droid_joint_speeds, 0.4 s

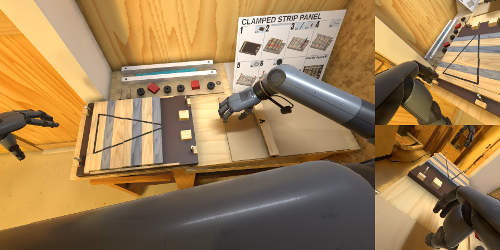R joints -2 68 -20 119 95 -60 -62, 399 -251 81, -1 6 -100, 10 99 5, 44, tips 17 17 124, 26 77 125, 6 77 125, -15 77 121. L joints -25 48 22 131 73 -74 -27, 400 378 189, 1 0 -100, -78 62 -1, 96, tips 17 13 122, 29 -106 123, 6 -107 125, -18 -107 121. Torso joints 831. Base. Head -12 63. Camera 111 -14 675, 44 -9 -89, -21 -98 0

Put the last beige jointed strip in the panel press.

[-0.33, 0.17, 0.45, -0.50, 0.52, -0.28, -0.77, 0.54, 0.000, 0.000, 0.000, 0.000, 0.000, 0.000, 0.000, 0.000, 0.000, 0.000, 0.000, 0.000, 0.00, 0.00, 0.00, 0.01, 0.00, 0.00, 0.01, 0.00, 0.000, 0.000, 0.000, 0.000, 0.000, 0.000, 0.000, 0.000, 0.000, 0.000, 0.000, 0.000, 0.000, 0.000, 0.000, 0.000, 0.00, 0.00]
